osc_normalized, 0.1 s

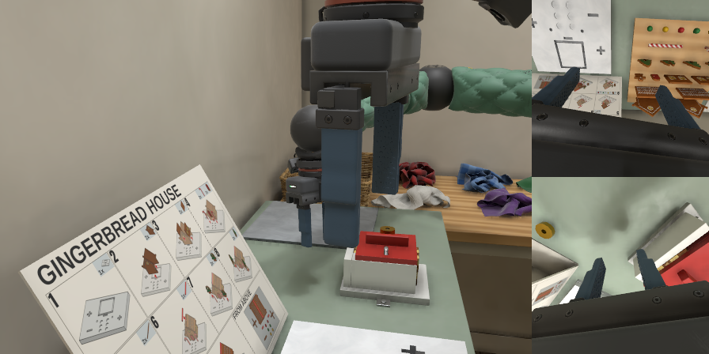R 736 129 100, -8 9 -99, -45 -89 -5, 46. L 519 632 347, 0 0 -100, 0 100 0, 110. Base. Camera 436 968 453, 42 -87 -25, -90 -43 -2

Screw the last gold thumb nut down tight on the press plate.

[0.053, 0.059, -0.018, 0.007, 0.007, -0.106, 0.16, 0.000, 0.000, 0.000, 0.000, 0.000, 0.000, -1.00, 0.000, 0.000, 0.000]
